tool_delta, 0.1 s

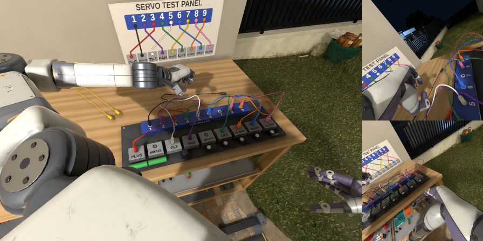R 351 419 120, -76 53 37, 51 15 85, 96, tips 15 -12 123, 21 106 124, 4 106 125, -13 107 122, -28 104 102. L 26 385 496, 29 91 29, -57 41 -71, 10, tips 17 -29 106, 17 -65 108, 6 -43 74, -10 -40 66, -21 -40 59. Base. Head 40 50. Camera 525, 0 77 64, 100 0 0

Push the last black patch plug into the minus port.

R500501500500500500500t500500500 L514460519487502473501t500500499i500500500m500500500r500500500l500500500 B500500500 E499500
